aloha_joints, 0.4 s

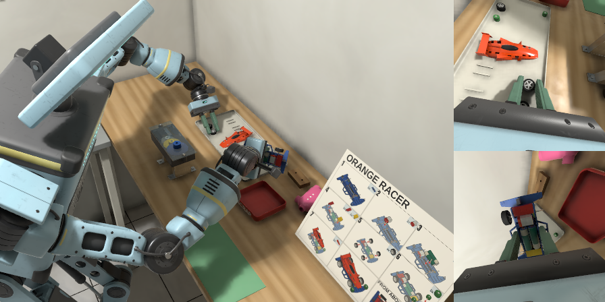R joints 76 -8 -47 72 -134 58 75, 592 195 161, 35 75 -56, -22 -52 -83, 39. L joints 92 85 -105 76 -24 56 -109, 419 531 22, 35 -64 -68, -88 -48 0, 25. Torso joints 431. Base. Camera 517 -883 1039, -3 78 -62, 100 2 -2
[1.611, 1.492, -1.825, 1.321, -0.413, 0.971, -1.896, 0.22, 1.327, -0.148, -0.812, 1.256, -2.345, 1.020, 1.317, 0.35, 0.431, 0.000, 0.000, 0.000]

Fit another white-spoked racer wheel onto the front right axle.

[1.664, 1.545, -1.768, 1.399, -0.510, 0.996, -1.745, 0.14, 1.327, -0.147, -0.812, 1.256, -2.345, 1.020, 1.317, 0.27, 0.431, 0.000, 0.000, 0.000]
